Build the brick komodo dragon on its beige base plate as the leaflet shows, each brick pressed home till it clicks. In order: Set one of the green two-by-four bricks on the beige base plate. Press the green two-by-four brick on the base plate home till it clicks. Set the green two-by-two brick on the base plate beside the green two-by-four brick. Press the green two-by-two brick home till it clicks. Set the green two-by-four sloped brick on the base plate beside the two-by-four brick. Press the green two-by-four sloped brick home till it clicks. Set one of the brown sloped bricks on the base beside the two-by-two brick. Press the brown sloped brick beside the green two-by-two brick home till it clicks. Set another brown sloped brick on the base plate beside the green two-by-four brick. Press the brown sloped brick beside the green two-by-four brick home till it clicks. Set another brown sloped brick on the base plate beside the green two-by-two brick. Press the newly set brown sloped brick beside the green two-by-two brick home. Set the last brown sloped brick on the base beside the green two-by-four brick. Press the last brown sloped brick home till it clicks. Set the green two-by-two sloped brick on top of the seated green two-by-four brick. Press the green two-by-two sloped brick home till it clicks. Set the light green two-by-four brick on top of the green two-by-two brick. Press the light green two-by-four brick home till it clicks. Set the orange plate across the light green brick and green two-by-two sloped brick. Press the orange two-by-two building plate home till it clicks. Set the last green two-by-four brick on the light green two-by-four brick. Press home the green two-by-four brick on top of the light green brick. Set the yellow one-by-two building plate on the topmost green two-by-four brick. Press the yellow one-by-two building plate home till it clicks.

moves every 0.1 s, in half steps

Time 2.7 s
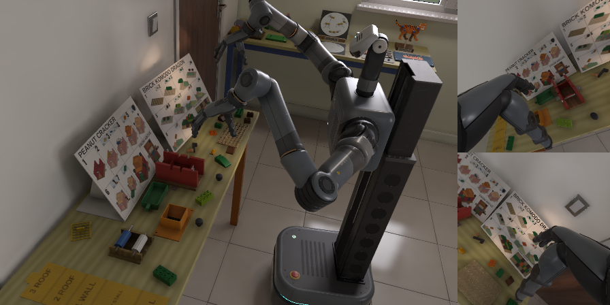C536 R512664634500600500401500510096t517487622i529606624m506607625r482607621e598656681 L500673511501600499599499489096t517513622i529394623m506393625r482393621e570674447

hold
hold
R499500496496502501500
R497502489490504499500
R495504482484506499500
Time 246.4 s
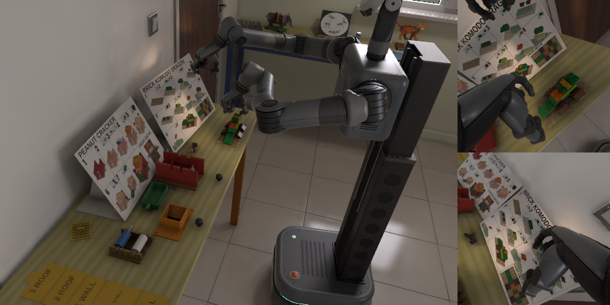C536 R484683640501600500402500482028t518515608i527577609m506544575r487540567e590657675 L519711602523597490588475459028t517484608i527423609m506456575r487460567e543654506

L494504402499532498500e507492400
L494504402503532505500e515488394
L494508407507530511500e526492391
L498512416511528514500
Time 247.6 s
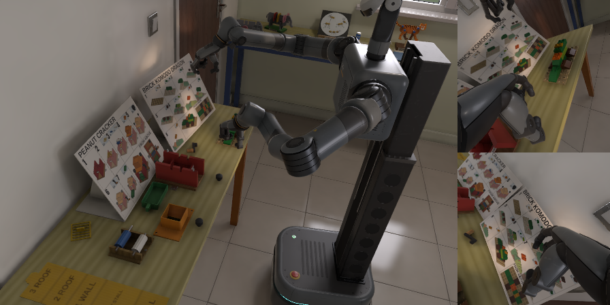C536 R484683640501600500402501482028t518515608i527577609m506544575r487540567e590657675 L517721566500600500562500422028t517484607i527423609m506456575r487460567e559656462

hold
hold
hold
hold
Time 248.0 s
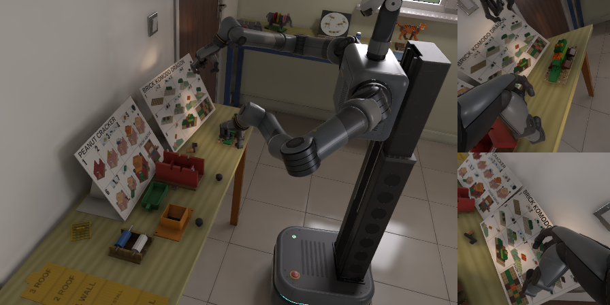C536 R484683640501600500402501482028t518515608i527577609m506544575r487540567e590657675 L517721565500600500563500422028t517484607i527423609m506456575r487460567e558656462

hold
hold
hold
hold
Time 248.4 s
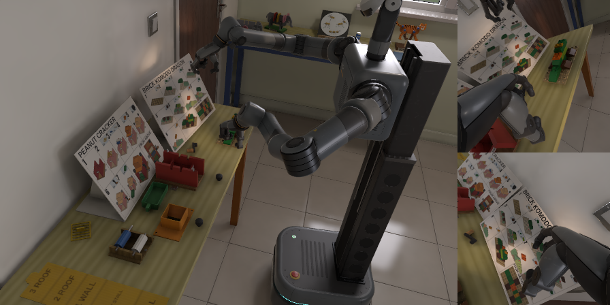C536 R484683640501600500402501482028t518515608i527577609m506544575r487540567e590657675 L517721566500600500563500422028t517484607i527423609m506456575r487460567e559656462

done
